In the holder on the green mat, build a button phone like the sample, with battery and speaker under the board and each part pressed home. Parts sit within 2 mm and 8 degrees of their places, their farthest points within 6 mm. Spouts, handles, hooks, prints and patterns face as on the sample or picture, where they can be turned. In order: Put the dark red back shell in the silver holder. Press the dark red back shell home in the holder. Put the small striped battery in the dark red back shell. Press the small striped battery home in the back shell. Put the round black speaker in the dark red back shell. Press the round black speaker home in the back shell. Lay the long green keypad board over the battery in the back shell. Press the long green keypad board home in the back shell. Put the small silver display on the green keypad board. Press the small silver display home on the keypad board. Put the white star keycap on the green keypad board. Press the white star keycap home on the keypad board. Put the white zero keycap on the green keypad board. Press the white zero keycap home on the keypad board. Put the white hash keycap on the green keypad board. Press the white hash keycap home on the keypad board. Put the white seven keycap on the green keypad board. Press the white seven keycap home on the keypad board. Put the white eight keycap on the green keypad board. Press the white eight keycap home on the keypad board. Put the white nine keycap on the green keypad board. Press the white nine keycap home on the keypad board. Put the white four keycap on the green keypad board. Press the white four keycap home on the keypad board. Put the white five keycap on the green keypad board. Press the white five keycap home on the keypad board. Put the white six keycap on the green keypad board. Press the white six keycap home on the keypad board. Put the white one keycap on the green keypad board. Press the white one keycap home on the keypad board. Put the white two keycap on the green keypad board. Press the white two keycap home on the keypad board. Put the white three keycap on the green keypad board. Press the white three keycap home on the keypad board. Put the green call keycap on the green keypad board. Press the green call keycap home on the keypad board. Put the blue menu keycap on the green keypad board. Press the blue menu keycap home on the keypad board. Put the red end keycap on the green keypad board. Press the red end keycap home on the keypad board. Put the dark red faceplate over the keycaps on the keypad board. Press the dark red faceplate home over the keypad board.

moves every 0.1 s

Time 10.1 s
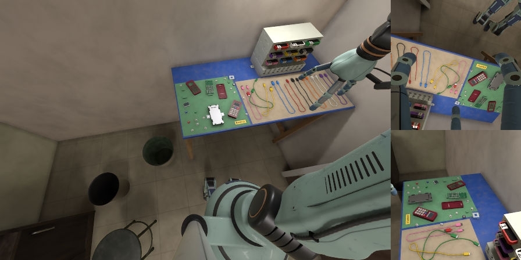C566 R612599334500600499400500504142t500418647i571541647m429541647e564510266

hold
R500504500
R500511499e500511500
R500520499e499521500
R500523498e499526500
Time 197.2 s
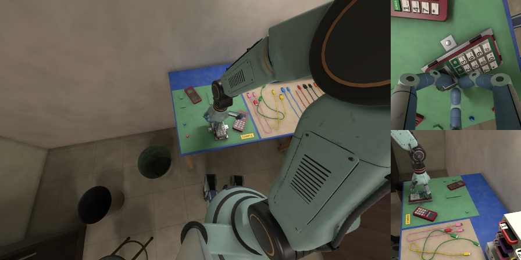C566 R523651327500600500424500434015t500483632i511506628m485509633e541517280

R499490499t500495502i514509509m498501500
R495488499500499500500t500498500i512507507
R487489500500496500500t500500499i504502502
R470496502500492500500i496497497
R454504503500488500500i493496496
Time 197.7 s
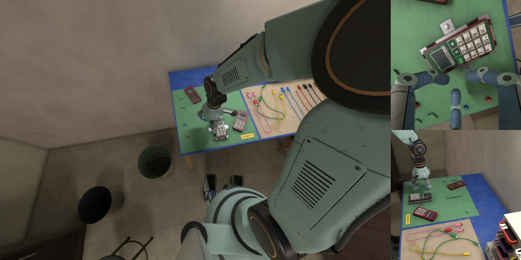C566 R513646328500600500430500428028t500479632i522512636m483510633e540516277

R442508504500486500500i494497496
R440510503500485500500
R447511502500486501500
R456511502500489501500
R471510502500493501500
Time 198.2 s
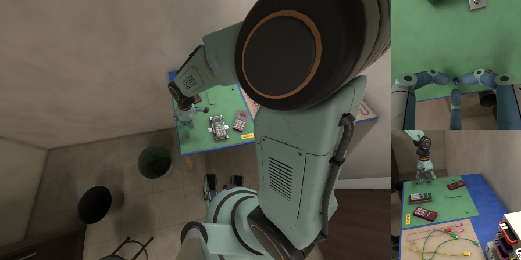C566 R488651329501600500448500414024t500480632i518510633m483510633e525524284

R485508501500496501500
R495504501
R499501500
hold
hold
R500505500t500504500i496497500m505497500
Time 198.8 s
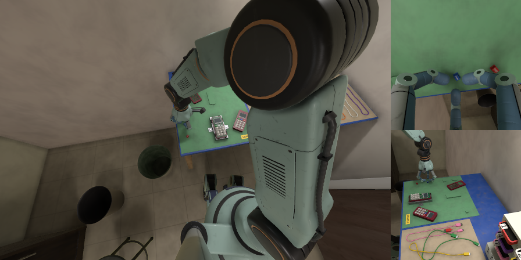C566 R483653329500600500451500413024t500480632i518510633m483510633e523526286

R500509500
R500508500t500504500i496497500m505497500
R500505501t500504501i495497500m505497500
Ri495498500m505497500
Rt500504500i495497500m505497500
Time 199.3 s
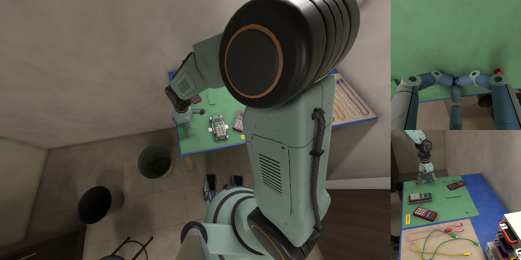C566 R483657329500600500451500413010t500486633i511506633m490506633e521527287

Rt500505499i499500499m501500499
Rt500505499i500500499
Rt500501499i496498498m504498498
Ri495497497m505497497
R501500499t500500499i494497497m506496497
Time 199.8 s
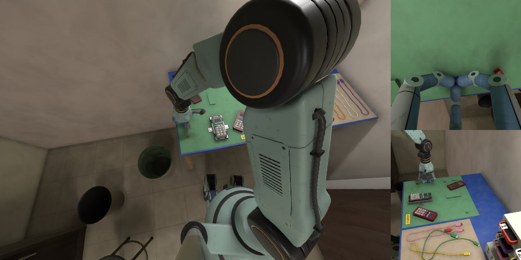C566 R483656329500600500451500413007t500489633i511506633m490505633e521527287

R503495499t500503498i493497496m507497496
R508490499499502500500t500504497m508498495
R523486498497505501500i493497495
R539485497494508501500i492497495
R551485495493511501500
